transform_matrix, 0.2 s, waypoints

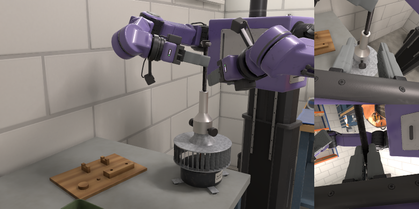R 428 83 361, -83 50 -25, -52 -86 0, 10. L 458 170 324, -35 -86 -38, -93 38 0, 42. Camera 1036 624 440, -61 -75 -24, -77 63 0
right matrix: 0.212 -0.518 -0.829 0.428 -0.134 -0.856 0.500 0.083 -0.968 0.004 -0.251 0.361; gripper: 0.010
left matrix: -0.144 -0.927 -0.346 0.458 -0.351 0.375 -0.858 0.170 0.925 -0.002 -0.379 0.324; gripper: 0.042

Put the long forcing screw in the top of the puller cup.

right matrix: 0.213 -0.518 -0.829 0.427 -0.133 -0.856 0.500 0.082 -0.968 0.004 -0.252 0.343; gripper: 0.000
left matrix: -0.145 -0.927 -0.346 0.457 -0.351 0.375 -0.858 0.170 0.925 -0.003 -0.379 0.324
